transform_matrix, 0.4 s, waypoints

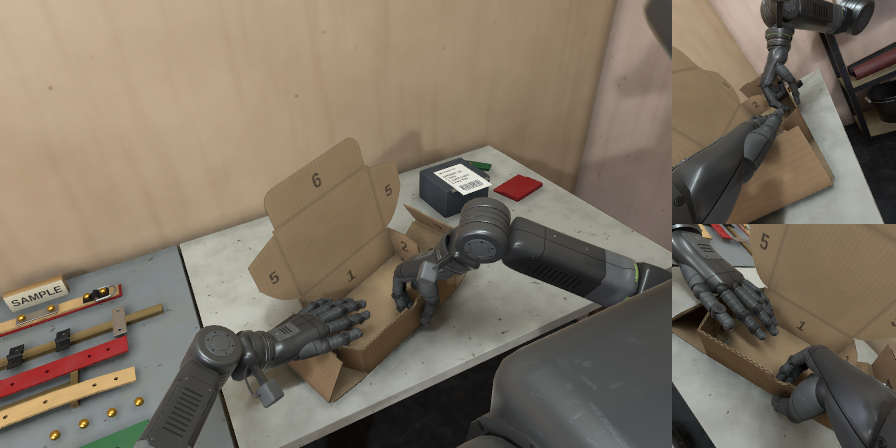R 466 -53 39, -10 5 -99, 93 36 -7, 17, tips 15 30 125, 24 62 125, 6 62 125, -10 40 66, -21 39 60. L 465 108 4, 0 -42 -91, -33 86 -39, 28, tips 53 -104 75, 26 -141 101, 4 -153 102, -18 -145 97, -40 -124 81. Base. Camera -41 252 658, 77 -27 -58, -40 -91 -10
right matrix: -0.352 0.931 -0.097 0.466 0.932 0.358 0.052 -0.053 0.084 -0.072 -0.994 0.039; gripper: 0.017; thumb: 0.015 0.030 0.125; index: 0.024 0.062 0.125; middle: 0.006 0.062 0.125; ring: -0.010 0.040 0.066; little: -0.021 0.039 0.060
left matrix: -0.944 -0.330 -0.002 0.465 -0.299 0.858 -0.419 0.108 0.139 -0.395 -0.908 0.004; gripper: 0.028; thumb: 0.053 -0.104 0.075; index: 0.026 -0.141 0.101; middle: 0.004 -0.153 0.102; ring: -0.018 -0.145 0.097; little: -0.040 -0.124 0.081
base: 0.000 0.000 0.000

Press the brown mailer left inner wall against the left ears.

right matrix: -0.352 0.931 -0.097 0.462 0.932 0.358 0.053 -0.053 0.084 -0.072 -0.994 0.039; gripper: 0.016; thumb: 0.015 0.031 0.125; ring: -0.010 0.040 0.067; little: -0.021 0.039 0.059
left matrix: -0.950 -0.314 -0.007 0.463 -0.283 0.866 -0.411 0.108 0.135 -0.389 -0.911 0.001; gripper: 0.029; thumb: 0.054 -0.104 0.076; index: 0.027 -0.144 0.097; middle: 0.005 -0.154 0.102; little: -0.040 -0.123 0.085
base: 0.001 0.000 0.000
